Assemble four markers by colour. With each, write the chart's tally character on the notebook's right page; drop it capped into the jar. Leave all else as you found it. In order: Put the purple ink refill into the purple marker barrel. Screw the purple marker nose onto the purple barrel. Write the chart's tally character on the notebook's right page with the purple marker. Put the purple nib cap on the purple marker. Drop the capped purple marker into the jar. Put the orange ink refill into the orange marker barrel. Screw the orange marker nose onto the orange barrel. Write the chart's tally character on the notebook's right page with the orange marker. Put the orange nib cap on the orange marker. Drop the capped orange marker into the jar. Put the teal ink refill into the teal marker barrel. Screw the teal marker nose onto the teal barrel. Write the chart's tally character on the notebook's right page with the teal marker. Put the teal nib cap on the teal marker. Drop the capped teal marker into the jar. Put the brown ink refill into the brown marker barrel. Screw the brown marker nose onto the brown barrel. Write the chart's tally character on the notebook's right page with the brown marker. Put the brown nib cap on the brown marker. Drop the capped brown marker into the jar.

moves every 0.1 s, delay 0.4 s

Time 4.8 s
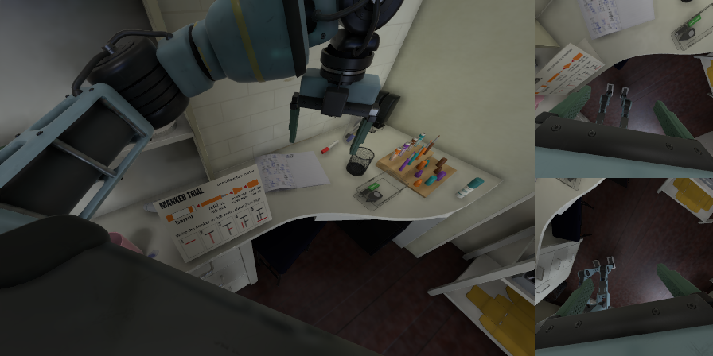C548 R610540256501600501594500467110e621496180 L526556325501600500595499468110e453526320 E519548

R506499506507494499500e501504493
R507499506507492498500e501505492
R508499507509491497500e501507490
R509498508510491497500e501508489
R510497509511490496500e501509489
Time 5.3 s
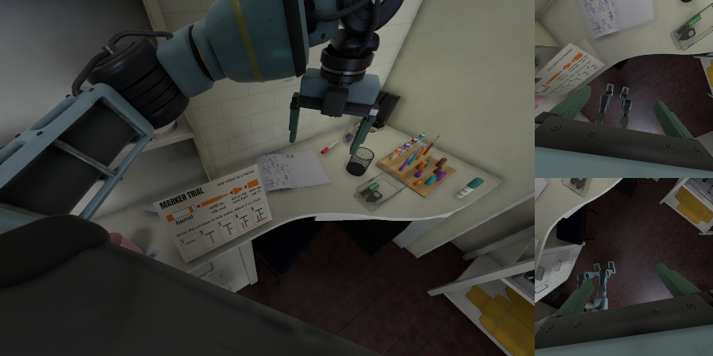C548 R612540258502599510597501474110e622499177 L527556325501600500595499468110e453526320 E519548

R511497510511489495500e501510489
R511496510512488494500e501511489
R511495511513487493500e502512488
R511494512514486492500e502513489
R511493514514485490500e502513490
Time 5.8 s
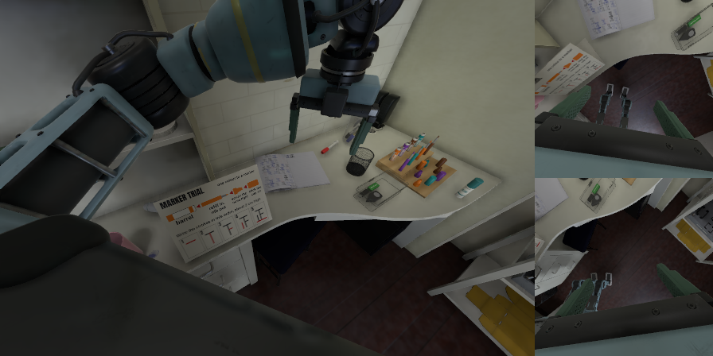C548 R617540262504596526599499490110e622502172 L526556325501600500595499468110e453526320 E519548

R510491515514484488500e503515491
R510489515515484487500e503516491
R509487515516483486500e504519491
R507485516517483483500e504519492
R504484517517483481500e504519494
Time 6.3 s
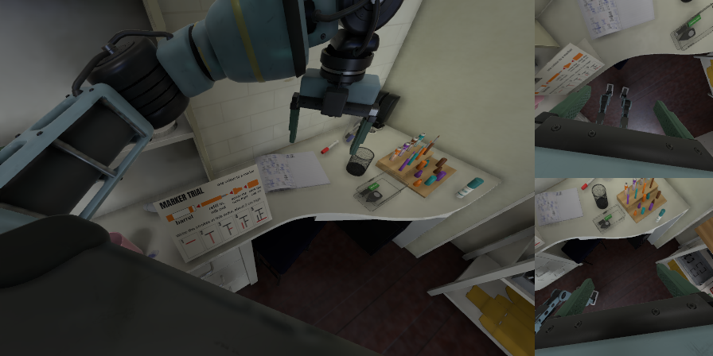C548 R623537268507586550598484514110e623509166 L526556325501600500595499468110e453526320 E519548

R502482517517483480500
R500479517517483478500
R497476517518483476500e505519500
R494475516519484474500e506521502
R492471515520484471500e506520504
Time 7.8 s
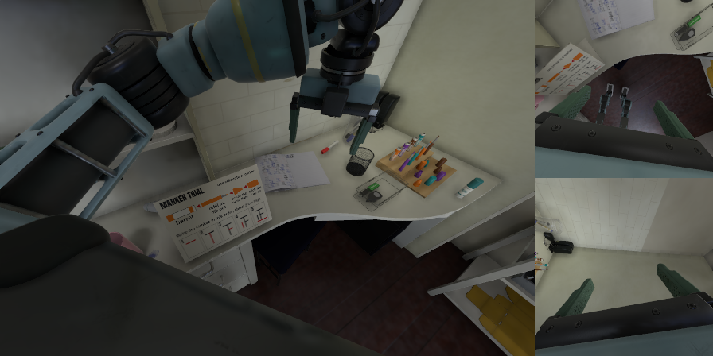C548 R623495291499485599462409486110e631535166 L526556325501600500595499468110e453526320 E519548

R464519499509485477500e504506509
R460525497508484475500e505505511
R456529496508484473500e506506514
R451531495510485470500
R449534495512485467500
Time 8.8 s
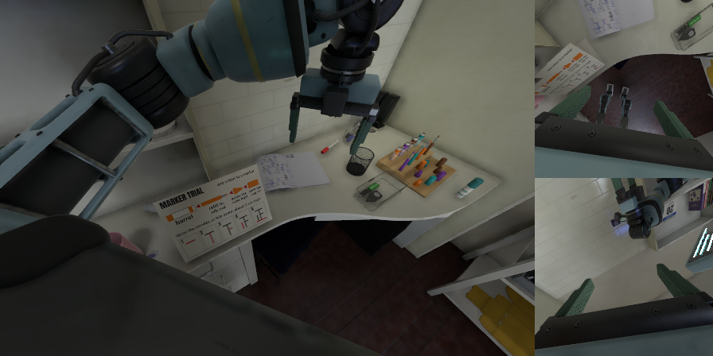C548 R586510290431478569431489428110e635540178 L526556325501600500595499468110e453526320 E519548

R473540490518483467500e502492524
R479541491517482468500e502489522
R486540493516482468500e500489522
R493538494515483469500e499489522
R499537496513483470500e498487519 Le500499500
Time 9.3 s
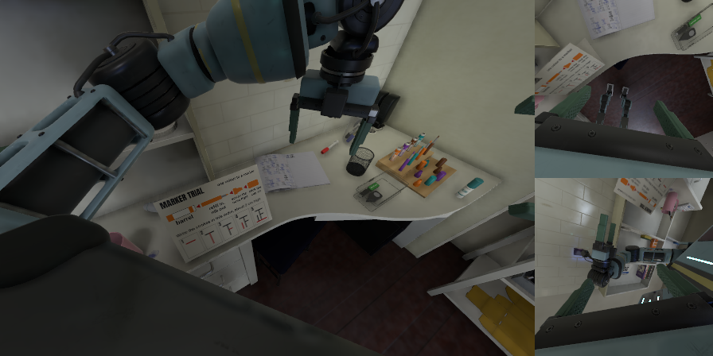C548 R563531286411515542470551419110e637539192 L526556325501600500595499468110e453526320 E519548

R503533497513483471500e497485518
R507530499512484472500e497486516
R511526500510485474500e496484514
R515523502509485475500e496485513
R517519503509486476500e496487511
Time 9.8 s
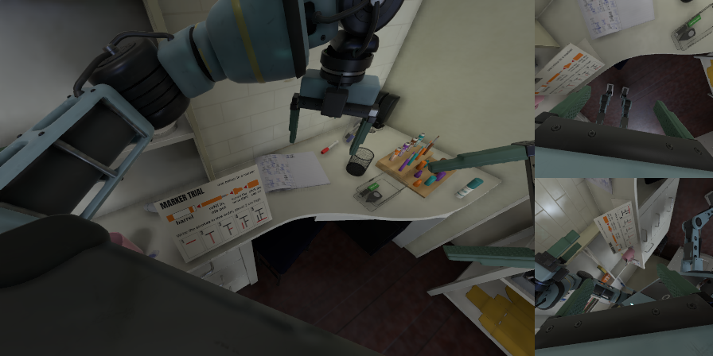C548 R556553283422557524534572439110e637534203 L527557325501600500595499468110e453526320 E519548

R517515504508488477500e496487510
R518512504507489478500e495485509
R518510505505489480500e495486509
R517507505504490482500e496489508
R516504505504492484500e495489507
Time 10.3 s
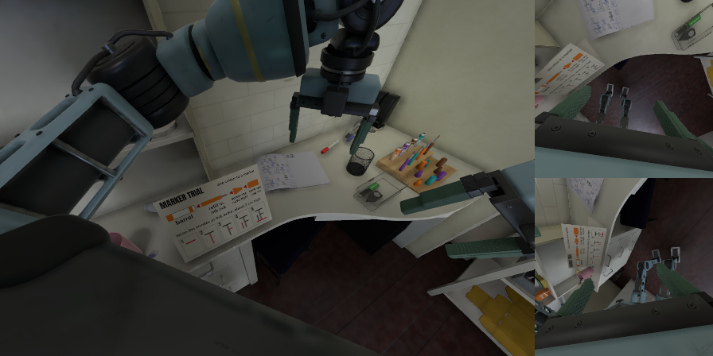C548 R563566283451585520579553469110e635526210 L526556325501600500595499468110e453526320 E519548

R515502505504493486500e496489504
R514502504503494487500e496491504
R512500504502495489500e497492503
R509499503502496491500e497494503
R508499503502497493500e498496502
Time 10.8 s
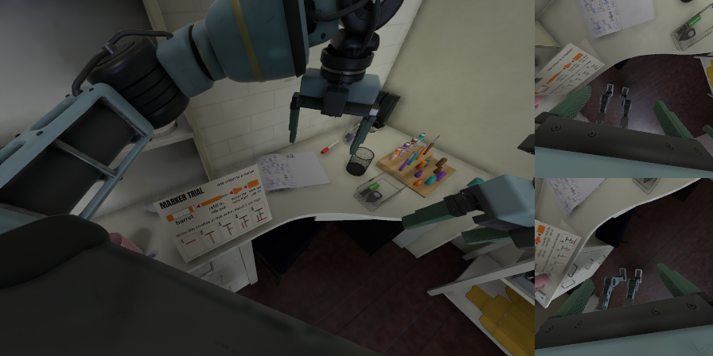C548 R572571286481596522597522490110e633519215 L526556325501600500595499468110e453526320 E519548

R506500502501497495500e499497501
R503500501500498497500
R501500500
hold
hold
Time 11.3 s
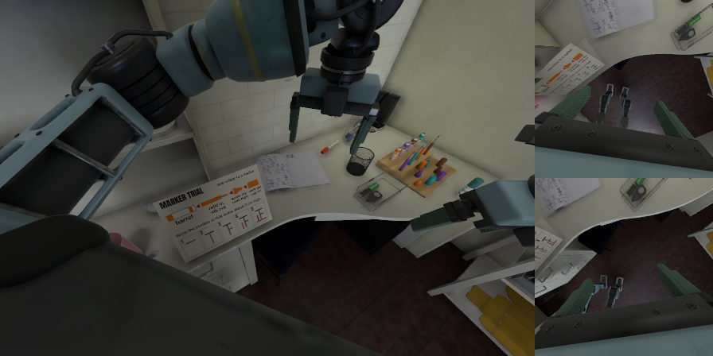C548 R578571287497597525600503500110e631515216 L526556325501600500595499468110e453526320 E519548

hold
B502497500
B506492501
B510486501
R503501501500500500500 B514481501
R502501501 B517477501
B520473502
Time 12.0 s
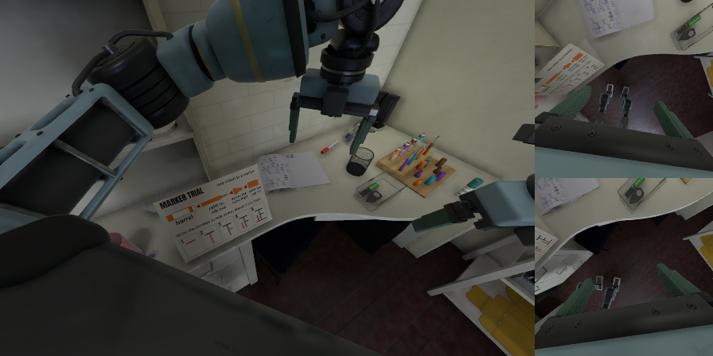C548 R579571288499597526600500501110e632515217 L527556325501600500595499468110e455526320 E519548

B522470503
B524468503
B525466502
B527464502
B527464503
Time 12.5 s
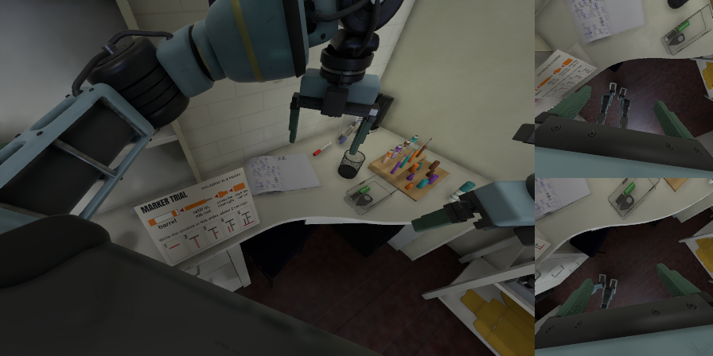C548 R579571288500597526600500501110e631515217 L527556325501600500595499468110e454526320 E519548

B527464503
B526464502
B525466502
B523468502
B521471502
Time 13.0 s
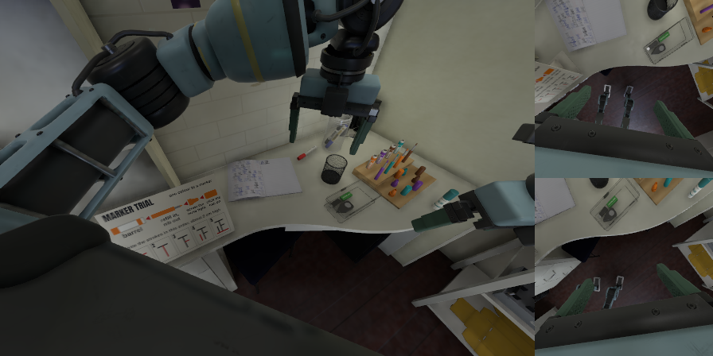C548 R579571288499597526600500501110e633515218 L526556325501600500595499468110e455526321 E519548

B519475502
B515480502
B512484501
B509488501
B505493501
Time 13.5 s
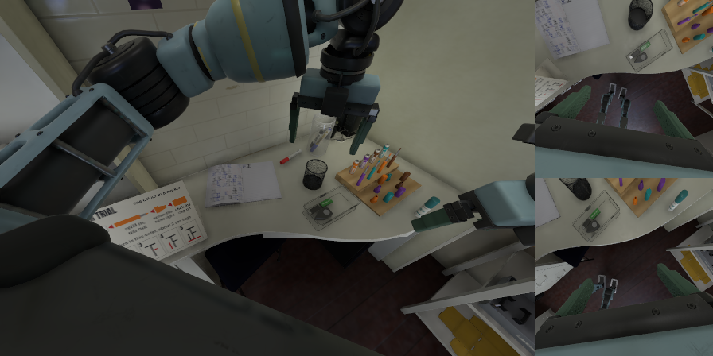C548 R579571288499597525600500502110e631515217 L526556325501600500595499468110e453526320 E519548

B503497500
B507496501
B516491504
B527484506
B536478508
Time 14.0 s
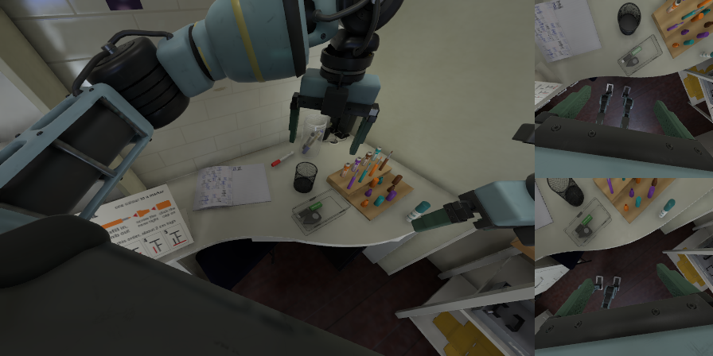C548 R579571288499597525600500502110e630515217 L526556325501600500595499468110e453526320 E519548

B544474510
B549471511
L500500501 B553468512
B556467513
B556467513
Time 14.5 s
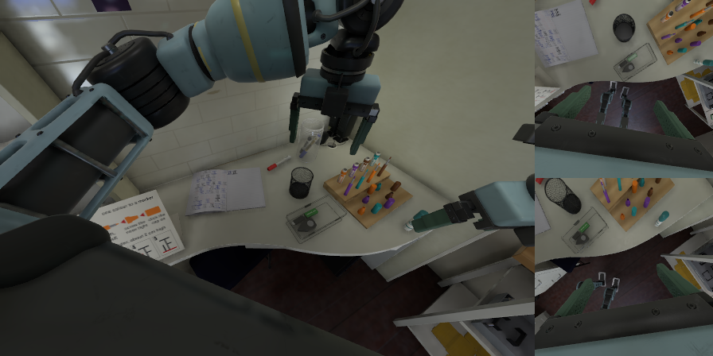C548 R579571288500597526600500501110e631515217 L527556325501600500595499468110e454526320 E519548

B555467512
B552469511
B547472510
B541476509
B533481508
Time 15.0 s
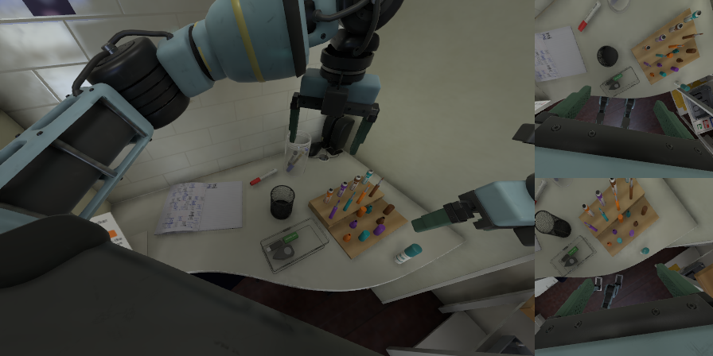C548 R579571288499597526600500501110e631515217 L526556325501600500595499468110e453526320 E519548

B524486506
B515491504
hold
hold
hold
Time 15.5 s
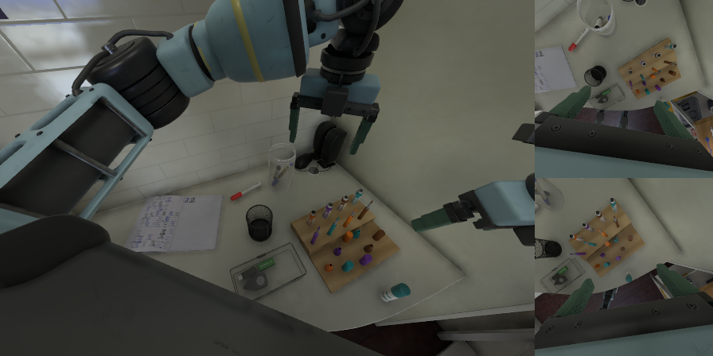C548 R579571288499597525600500502110e630515216 L526556325501600500595499468110e453526319 E519548

hold
hold
hold
hold
hold
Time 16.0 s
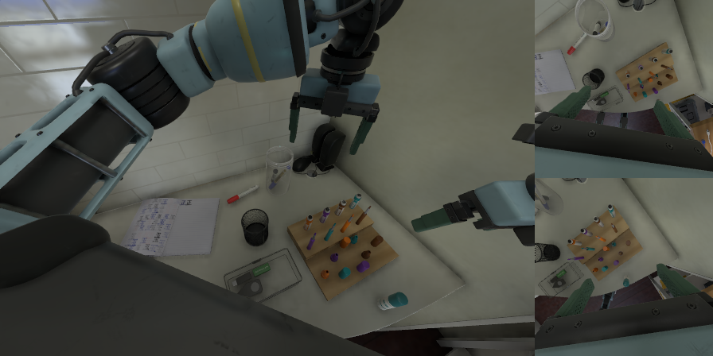C548 R579571288500597526600500502110e631515217 L527556325501600500595499468110e454526320 E519548

R490505503500498500460 L490504500500493500460e487498502
R480511506500495500460 L479510500500485501460e476492503
R468517510500493500460 L466515502500482501460e461489503
R459521513500491500460 L457518501500481500460e453495504
R456523514500490500460 L453520501499481500460
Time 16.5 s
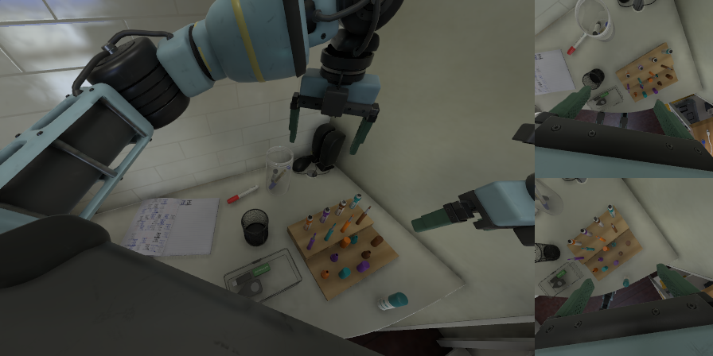C548 R579571288500597526600500501110e631515217 L527556325501600500595499468110e453526320 E519548

R456523514500490500462 L453521501499481500473
R456523513500490501500e475502542 L455520501500481500500
R456524513501490501500e472504541 L454520500500482500500
R456524513501490500500e470507540 L454520500500482500500
R457523513500490500500e469511538 L456520501500481500500
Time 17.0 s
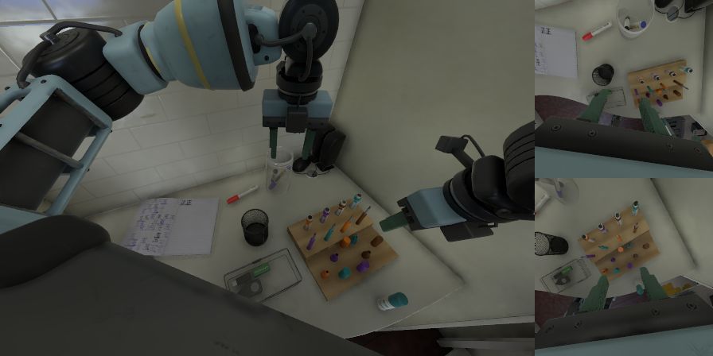C548 R559582294496597525599500517041e621513239 L506566325500600500600500503041e427526321 E519548

R465523511500491500500e474512530 L464517501500481501500
R475522508501492501500e481513521 L474511500500479501500
R488518503500494501500e491510511 L487505500500467500500
R497512501 L497501500500453500500
R501506500501499500500 L501500500500448501500
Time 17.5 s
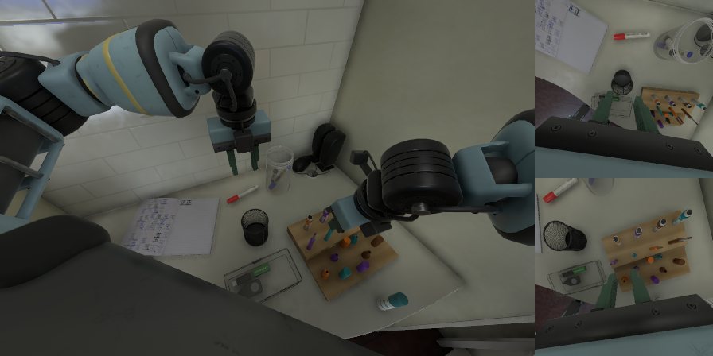C548 R537593301492597524594500534025e608516257 L483576325501600500594499535036e407531318 E519548

L500500500500446501500e502495500
L500500500500446500500
R500500500 L500500500501450500500
L500500500500469500500e499495499
L500500500500489500500
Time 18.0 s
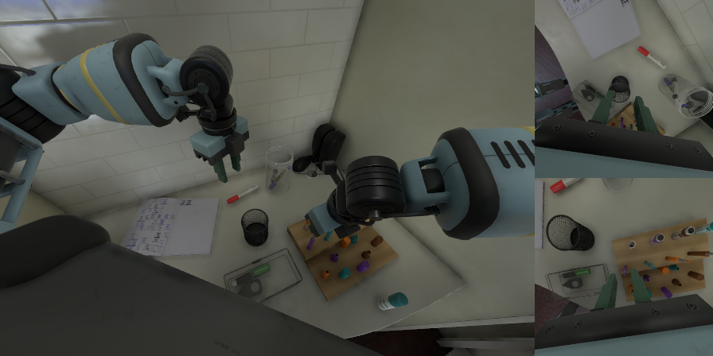C548 R530602303489597524591500542025e603521263 L476579326500600500540500592036e400531315 E519548

L500499500500498500500
L500500500
R500502500
R500510500
R499519500
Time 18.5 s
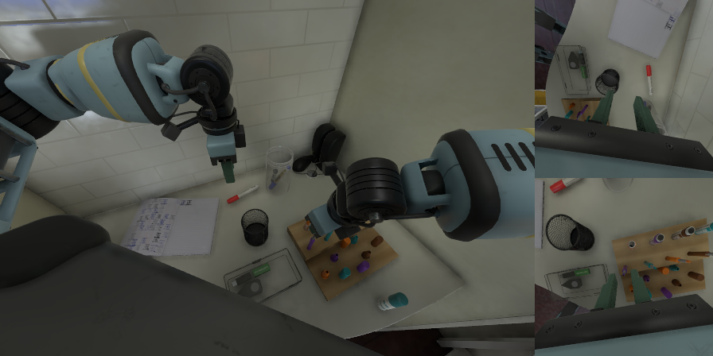C548 R530602303489597524591500542025e603521263 L476579326500600500482500598036e400529315 E519548

R499525500
R499525500
R499521499
R499516499
R500509500
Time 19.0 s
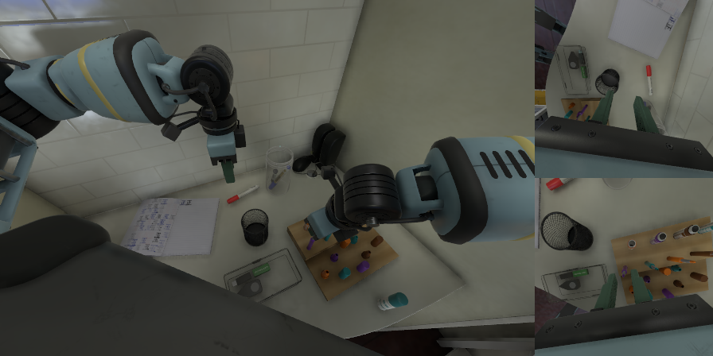C548 R530606303489597524591500542025e602523265 L476579326500600500482500598036e400529315 E519548

R500504500
R500501500
hold
hold
R500500500500500500475
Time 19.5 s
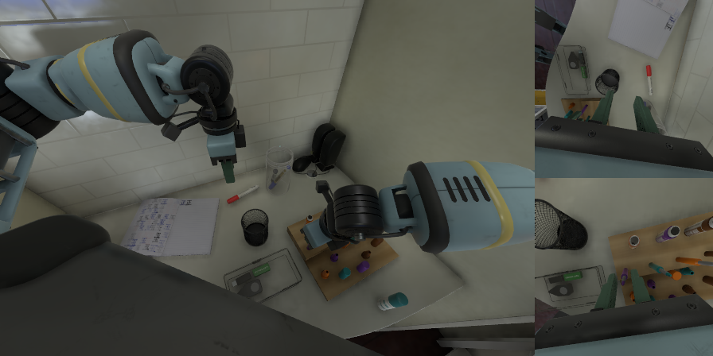C548 R530616303489597524591500542025e601530267 L476579326500600500482500598036e400529315 E519548

hold
hold
hold
R500498500 L500500500500496500500
R500489500 L500500500500478500500
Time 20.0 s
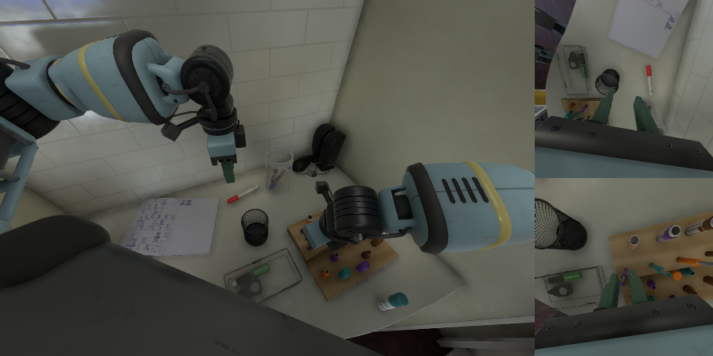C548 R530617303489597524591500542011e601530267 L476579326500600500482500598036e400529315 E519548

R500477500 L500500500501459500500
R501464502e503475492 L500500500501451500500
R504456506499501500500e504471489 L500500500500449500500e500497500
R511462517499503500500 L500500500500449500500
R519473529500505500500 L500500500500449500500e501495500
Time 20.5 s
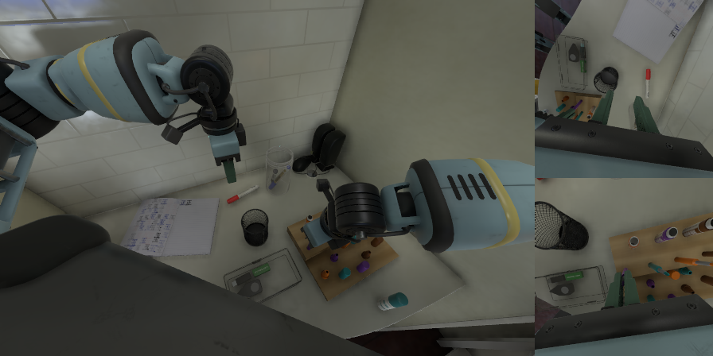C548 R530612303489597524591500542004e602527266 L476579326500600500452500588036e400529315 E519548

R525479539500507500500 L500499500501449500500
R526485541500507500500 L500500500500449501500
R523492535500506500500 L500501500500449501500e500495499
R517495526501505500500 L500500500501449500500
R509501513 L500499500501449500500
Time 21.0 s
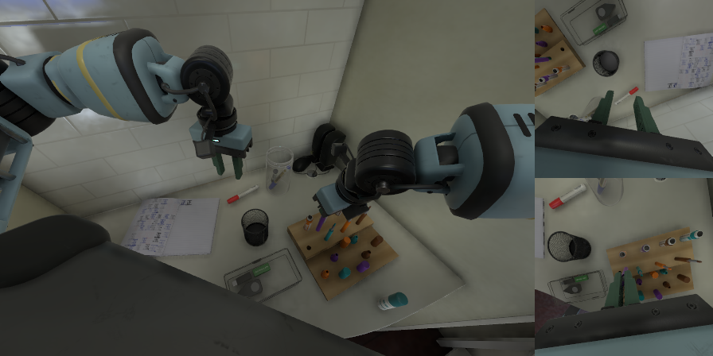C548 R538594315491597524593500536004e604519261 L476579326500600500401500510036e400527314 E519548

R502504505 L500499500500449500500e501495499
R500504501 L500500500500449500500
L500500500500452500500
L500500500500470500500
hold
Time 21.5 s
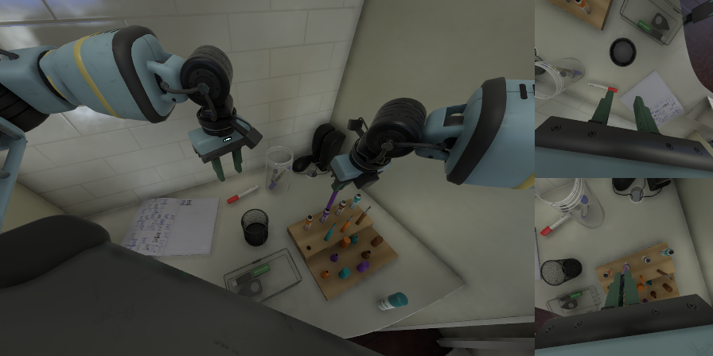C548 R545592326492597525596500529004e605520262 L476579326500600500428500431036e400525314 E519548

hold
L500500500500500500500
hold
hold
R500501500
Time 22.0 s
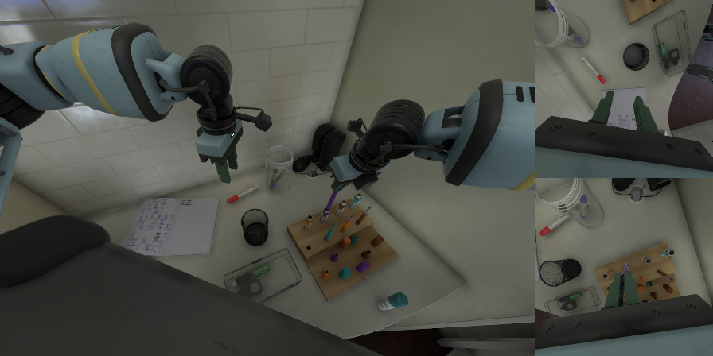C548 R545592326492597525596500529004e604520262 L476579325500600500476500403036e400524313 E519548

R500503499
R500504499
R500504500
R500504500
R500504500
R500503500
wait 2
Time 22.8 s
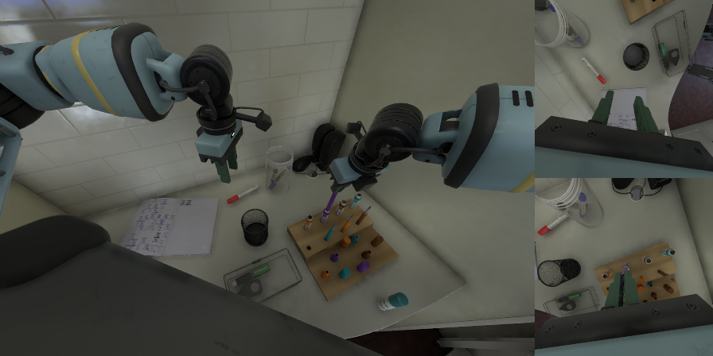C548 R545593326492597525596500529004e605521262 L476579325500600500476500403036e400524313 E519548

hold
R500512500e498501502
R500525500
R500535500
R500538500
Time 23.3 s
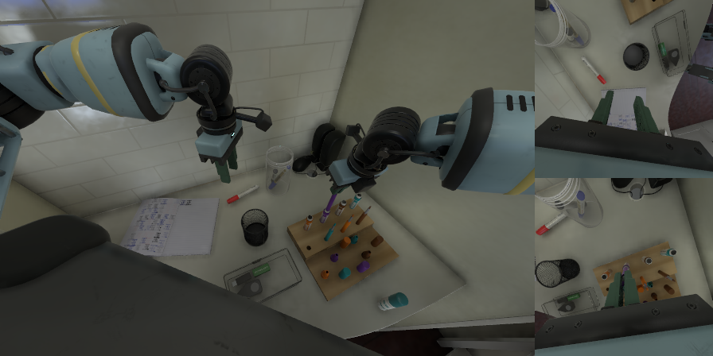C548 R545595326492597525596500529004e605522262 L476579325500600500476500403036e400524313 E519548

R500532500
R500523499
R500513499
R500506500500500500520
hold
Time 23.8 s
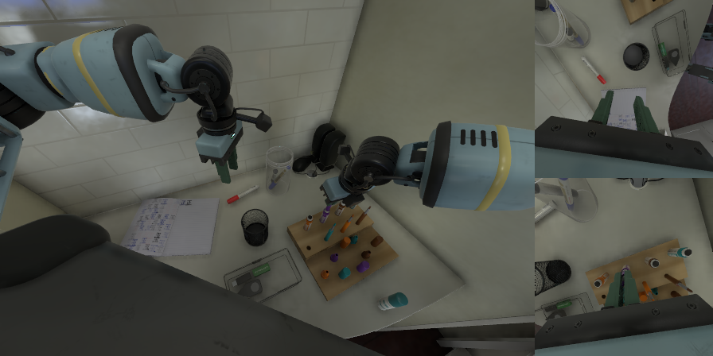C548 R545612326492597525596500529004e603530265 L476579326500600500476500403036e400524313 E519548

hold
hold
R500498500
R500489500
R500479498500500500505
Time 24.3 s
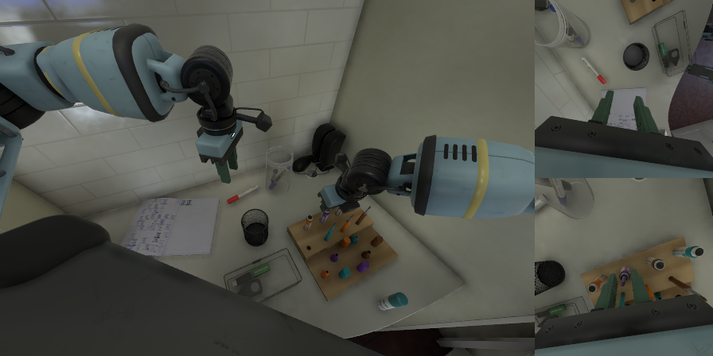C548 R545616326492597525596500529024e603532266 L476579326500600500476500403036e400524314 E519548

R502472490500499500500
R503472480e512480486
R504482469500497500500e515482483
R505496461499496500500
R506512460499496500500
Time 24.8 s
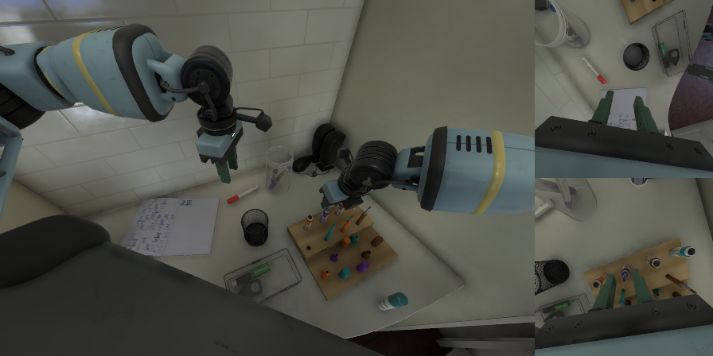C548 R545609325492597525596500529029e604530265 L476579326500600500476500403036e400524313 E519548

R506524463500496500500
R504532467500496500500
R503537472499496500500
R502537483499496500500e502520502
R501534493500497500500e500518504
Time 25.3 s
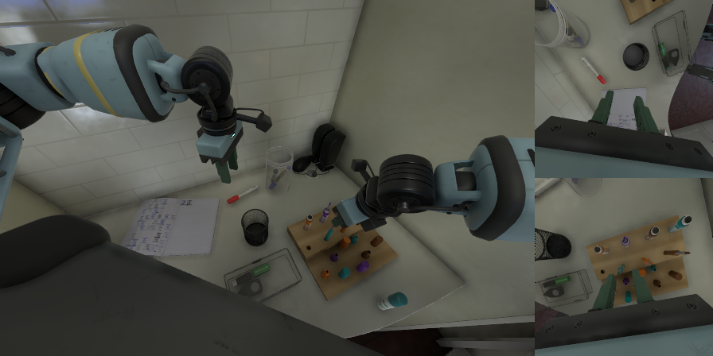C548 R548607307491597524594500535029e612524256 L476579326500600500476500403036e400524314 E519548

R500524498
R499515500500499500500
R500507500
R500502500
hold
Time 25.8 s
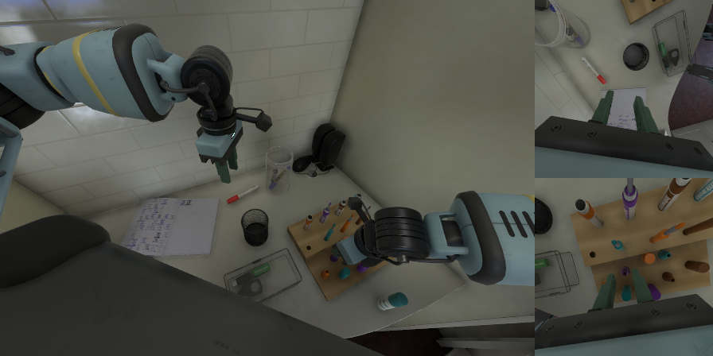C548 R549626297489597523591500541029e616536255 L476579326500600500476500403036e400524314 E519548

hold
hold
R500511500
R500523500
R500526500
R500521500
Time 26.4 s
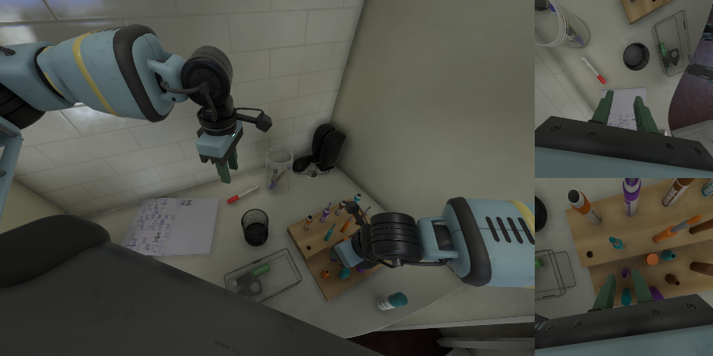C548 R549628297489597523591500542029e615537256 L476579326500600500476500403036e400524314 E519548

R501513500
hold
R500501500
R500500500500500500470
R500500500
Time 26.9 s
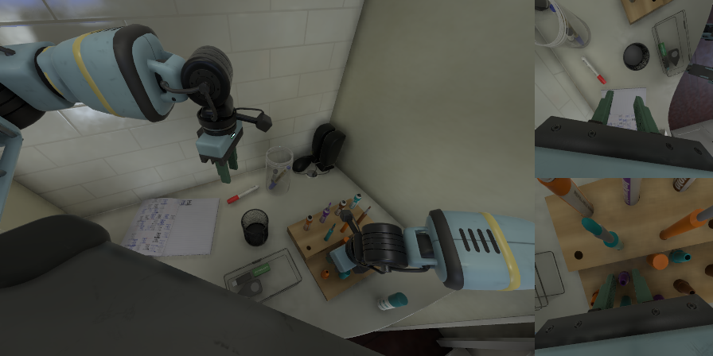C548 R549639297489597523591500542029e614545257 L476579326500600500476500403036e400524314 E519548

hold
hold
R500498500
R500489500
R500477500
